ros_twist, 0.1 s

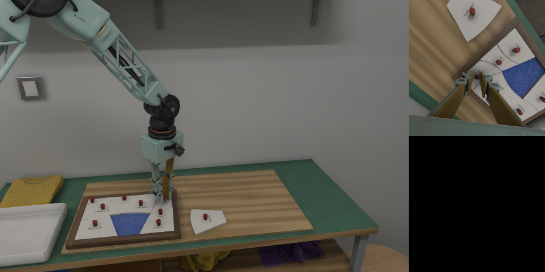R 574 -559 52, 6 4 -100, -62 78 0, 22. Base. Camera -422 -567 691, 91 -13 -39, -14 -99 -1

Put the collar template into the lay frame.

twist: {linear: {x: 0.000, y: 0.000, z: 0.004}, angular: {x: 0.00, y: 0.00, z: 0.00}}
gripper: {position: 0.030}
cmd_vel: {linear: {x: 0.000, y: 0.000}, angular: {z: 0.00}}
